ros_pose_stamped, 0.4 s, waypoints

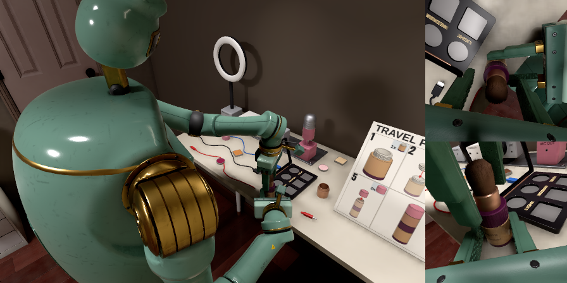R 446 15 27, 52 81 -27, 84 -54 0, 37. L 448 19 79, 0 0 -100, -84 -54 0, 60. Base. Camera 7 -514 704, 35 75 -56, 87 -48 -9
right_pose: {position: {x: 0.4462, y: 0.0151, z: 0.0267}, orientation: {x: -0.700, y: -0.382, z: -0.529, w: 0.291}}
right_gripper: {position: 0.0365}
left_pose: {position: {x: 0.4480, y: 0.0186, z: 0.0785}, orientation: {x: 0.878, y: -0.480, z: 0.001, w: 0.001}}
left_gripper: {position: 0.0604}
base: {forward: 0.0000, left: 0.0000, turn_left: 0.000}

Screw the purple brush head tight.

right_pose: {position: {x: 0.4462, y: 0.0150, z: 0.0258}, orientation: {x: -0.701, y: -0.382, z: -0.527, w: 0.291}}
right_gripper: {position: 0.0000}
left_pose: {position: {x: 0.4463, y: 0.0149, z: 0.1318}, orientation: {x: 0.939, y: -0.342, z: -0.032, w: 0.004}}
base: {forward: 0.0002, left: -0.0001, turn_left: 0.000}
